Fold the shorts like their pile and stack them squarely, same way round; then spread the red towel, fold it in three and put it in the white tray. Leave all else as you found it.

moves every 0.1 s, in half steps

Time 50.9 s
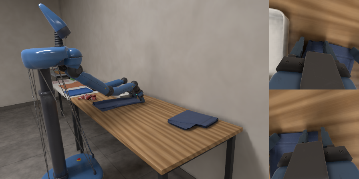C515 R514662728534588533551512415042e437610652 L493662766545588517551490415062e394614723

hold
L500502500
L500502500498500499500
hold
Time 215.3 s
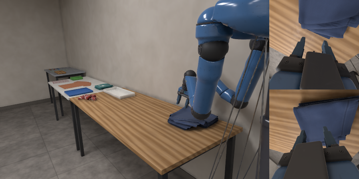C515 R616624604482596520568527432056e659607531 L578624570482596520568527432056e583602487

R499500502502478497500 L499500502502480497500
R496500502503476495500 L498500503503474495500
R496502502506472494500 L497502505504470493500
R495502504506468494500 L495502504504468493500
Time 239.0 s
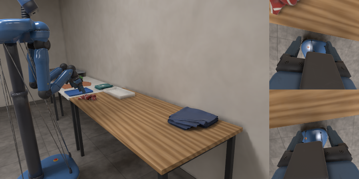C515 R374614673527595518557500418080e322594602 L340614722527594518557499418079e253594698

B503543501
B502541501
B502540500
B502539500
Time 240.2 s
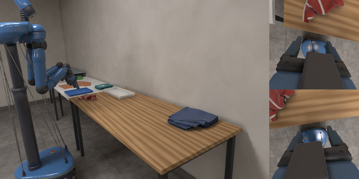C515 R349614714527595518557500418080e298594641 L315614764527594518557499418079e229594737

B501518500
B501515500
B501513500
B500511500
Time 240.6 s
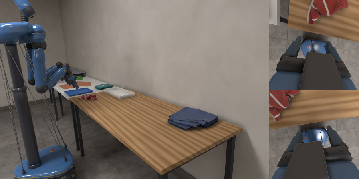C515 R345614720527595518557500418080e294594647 L311614770527594518557499418079e226594743

B500508500
B500505500
hold
hold
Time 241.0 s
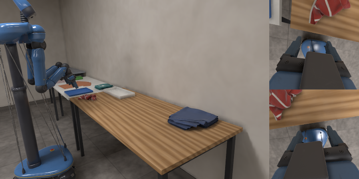C515 R344614723527595518557500418080e293594649 L310614772527594518557499418079e224594745

hold
B502500500
B508501500
B517501499
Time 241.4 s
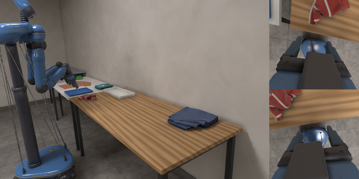C515 R345614723527595519557500418080e294594650 L311614772527594519557500418079e225594746

B526502499
B531502499
B533502498
B532501498
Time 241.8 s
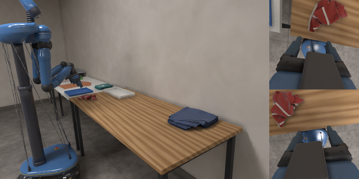C515 R355615731527595518557500418080e304594658 L322614780527594518557500417079e235594754

B527501499
B520501499
B511500499
hold
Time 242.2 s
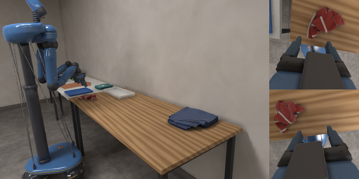C515 R364615736526595518556500417080e312594664 L330615786527595518556500417079e244594760

hold
hold
hold
hold
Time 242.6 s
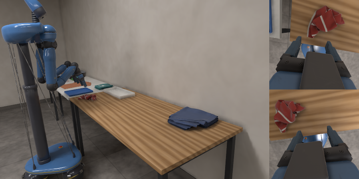C515 R362614735527595518556500417080e311594663 L329614785528594518556500417079e243594759

hold
R501502505500496500460 L502502501500502500460 B500500500
R500502507498492499500 L498504499500506500500
R499502509498488499500 L496506500501508503500
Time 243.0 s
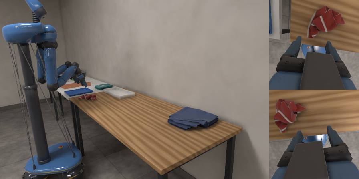C515 R363615737526595518559499419080e312595664 L330615785528594517554500416073e243594759

R500504512497484501500 L497506501501510503500
R503508518496480500500 L501510503501514503500
R506510522496478500500 L501512503500516504500
R504510525496474500500 L500514504501518505500
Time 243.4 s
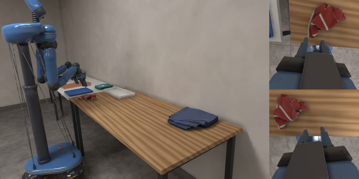C515 R363616740524595519568497427040e313595667 L329617786527595516547501412039e243594759

R505510528496470500500 L498516503501520505500
R504510530496468500500 L497516501501522505500
R504512530494466499500 L496518502501524505500
R505512531495464497500 L498518503501524505500
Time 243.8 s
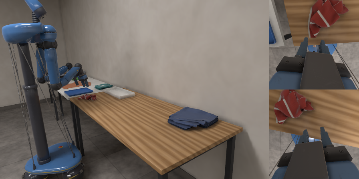C515 R364619746520596520583495445040e316595672 L329620786525596512532504405039e243594758

R506514534494464499500 L498518503501524505500
R506512534494464499500 L498518503501524505500
R505512531494464499500 L498518503501524505500
R504514530494464499500 L498518503501524505500
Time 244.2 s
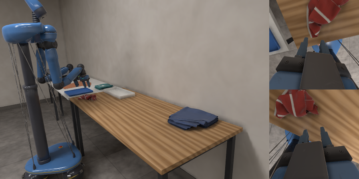C515 R366622754515597520596491475040e320595678 L328625787523597508511506401039e243594758

R504512533494464499500 L498518503501524505500
R505512531494466499500 L498518503501526505500
R505512531494466499500 L496520502501526505500
R504512533496464500500 L496518502501524505500
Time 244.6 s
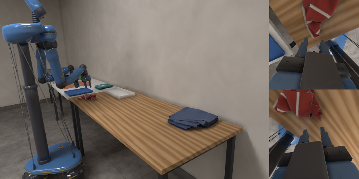C515 R367625761510598519599489502040e324594685 L328629788520598505491507401039e244594758

R505514531496464500500 L497518505500524507500
R505514531494464499500 L497518505500524507500
R505512531494464499500 L496518502501524505500
R505512531494464499500 L498518503501524505500
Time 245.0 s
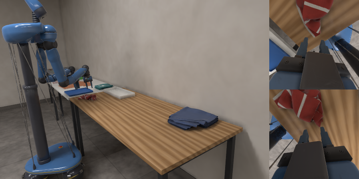C515 R368628767506598517596490527040e327593692 L327633789516599503475507404039e246594758

R505512531494464499500 L498518503501524505500
R505512531494464499500 L498518503500524504500
R505512531494466499500 L495518504501524505500
R505512531494466499500 L495518504501524505500
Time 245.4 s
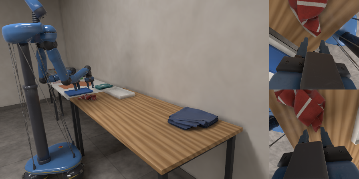C515 R369631775502599512582491556040e331590699 L327638790512599501454506411039e247595758

R506512529494464499500 L498518503501524505500
R506512529496464500500 L498518503501524505500
R505512531497464498500 L498518503501524505500
R505512531495464497500 L497518505501524505500
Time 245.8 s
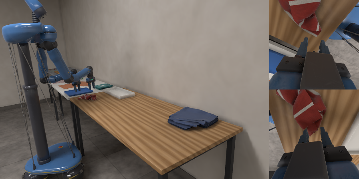C515 R371634782500600509563493577040e334587707 L326642791507600500438504421039e249595759

R506512529494466499500 L497518505501524505500
R506512529494468499500 L495516504501524505500
R506510526496470500500 L496514502501522505500
R506508522496472500500 L498514503500518504500
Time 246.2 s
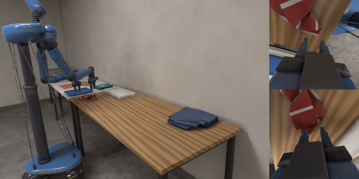C515 R372637789499600504542497591040e337583715 L325646792503600500425502434039e251595760

R505508519497476498500 L498512503501516503500
R503506518497480498500 L499510502501514503500
R501504514498484499500 L499508502501510503500
R501504510498488499500 L499506502501508503500
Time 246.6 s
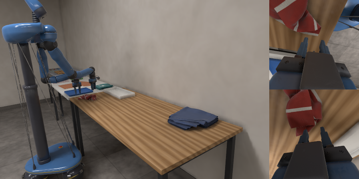C515 R373639792500600501528499596040e339579720 L325648792501600500419500442039e252595760

R503504506498490499500 L497504501501506503500
L498502499500504500500
L500500500
L500500500500500500500
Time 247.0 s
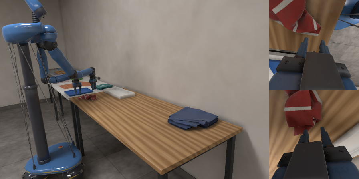C515 R374639794500600500522500598040e339578721 L325649793500600500416500445039e252595760

hold
L500502500500500500494
R499500502 L500514500
L501530498
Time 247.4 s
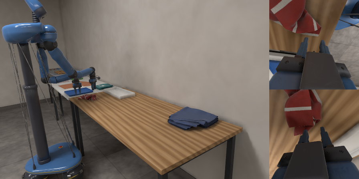C515 R373639794500600500522500598040e339578721 L325651792500600500416500445039e252595760

L501544498
L501548498
L501544498
L501536498
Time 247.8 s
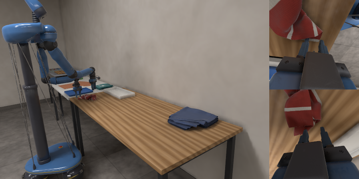C515 R373639794500600500522500598040e339578721 L325662792500600500416500445033e252595760

L500522500
L500510500
L500506500
L498508499
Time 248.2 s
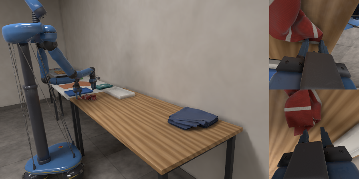C515 R373639794500600500522500598040e339578721 L325665792500600500416500445033e253595761

L498506499
L500506500
hold
hold
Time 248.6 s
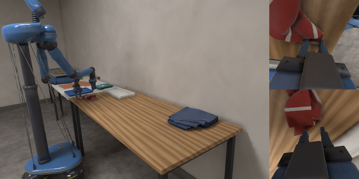C515 R373639794500600500522500598040e339578721 L325665792500600500416500445033e253595761

hold
L498506499500500500495
hold
hold
hold
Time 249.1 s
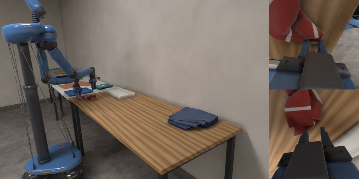C515 R373639794500600500522500598040e339578721 L325665792501600500416501445029e252595761

L500506500499500502495
hold
L498506499500500500497
L498506499500500500494
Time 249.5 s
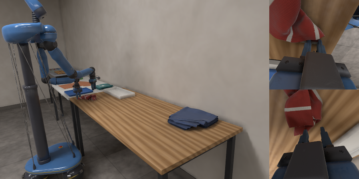C515 R373639794500600500522500598040e339578721 L325665792500600500416500445019e253595761

hold
hold
hold
L498506499501500503494
hold
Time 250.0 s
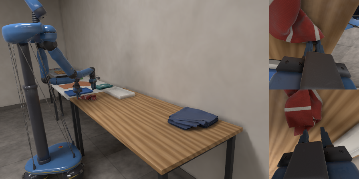C515 R373639794500600500522500598040e339578721 L325665792500600500416500445013e253595761

L498506499500500500500
hold
L498506499500500500493
L498506499499500502493
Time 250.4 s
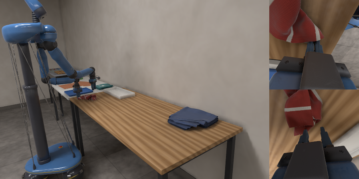C515 R373639794500600500522500598040e339578721 L325665792500600500416500445008e253595761

hold
hold
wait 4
L498500499
L498492499
